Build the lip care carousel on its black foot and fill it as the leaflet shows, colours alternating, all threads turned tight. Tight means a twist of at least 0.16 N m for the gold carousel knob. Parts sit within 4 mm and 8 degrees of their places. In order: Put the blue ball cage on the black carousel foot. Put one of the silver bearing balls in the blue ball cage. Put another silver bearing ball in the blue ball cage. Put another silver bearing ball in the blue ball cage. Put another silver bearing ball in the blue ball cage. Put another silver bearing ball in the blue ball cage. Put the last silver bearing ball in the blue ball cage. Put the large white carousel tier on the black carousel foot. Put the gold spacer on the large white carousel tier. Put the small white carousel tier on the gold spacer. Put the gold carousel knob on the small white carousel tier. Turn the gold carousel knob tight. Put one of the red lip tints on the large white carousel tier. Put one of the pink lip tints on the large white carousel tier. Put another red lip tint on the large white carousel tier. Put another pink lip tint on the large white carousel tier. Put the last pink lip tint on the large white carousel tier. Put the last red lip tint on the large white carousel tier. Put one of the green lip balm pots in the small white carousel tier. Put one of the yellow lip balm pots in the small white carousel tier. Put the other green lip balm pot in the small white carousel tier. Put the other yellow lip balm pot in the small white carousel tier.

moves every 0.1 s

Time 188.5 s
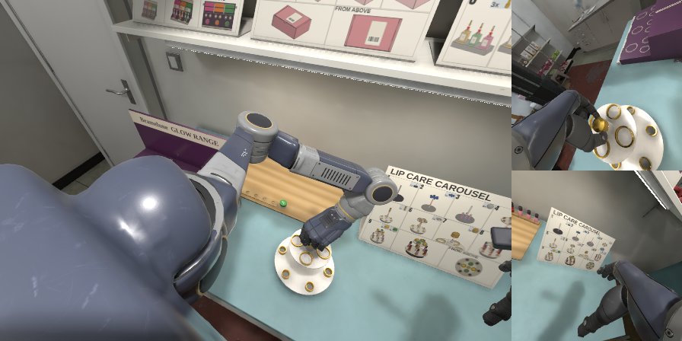C546 R601603277500600500578500563096t515488623i521606624m504606625r487607622l472604602e552619241 L537647323499600500593501536018t515476625i515432625m506455563r490457556l478458551e495575347 E551546

L500489499500493500500t500507500i500493500m500501505r500500503l500502504e502483502
L500493498500486500500t500505500m500502507r500501504l500501503e495490503
L500495498500477500500m500501509r500502507l501502506e487499504
L500495499500470500500t500500499m500500506r500501504e482505504
L499495500500465500500t500499500m500499504r499500503l500500503e473505505
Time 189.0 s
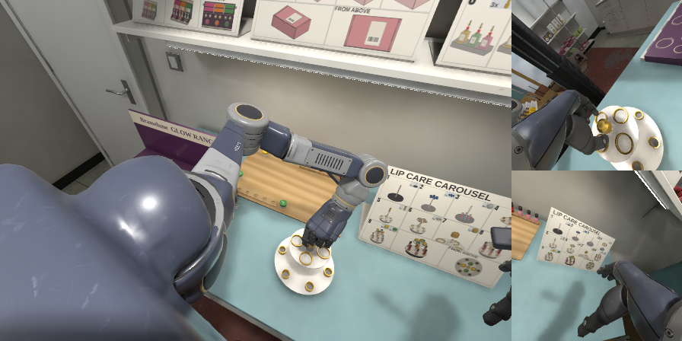C546 R601603277500600500578500563096t515488623i521606624m504606625r487607622l472604602e552619241 L537643323499600500576501565026t515482624i515425625m506457572r490459562l479461557e489571349 E551546

L499495499501462499500r500500502l500500502e469506505
L499495498501461499500r500500502l500500502e464511503
L499494499500461500500m500500501e463511501
L499495499500464500500r500501501e466506500
L500495499500469499500r500501501
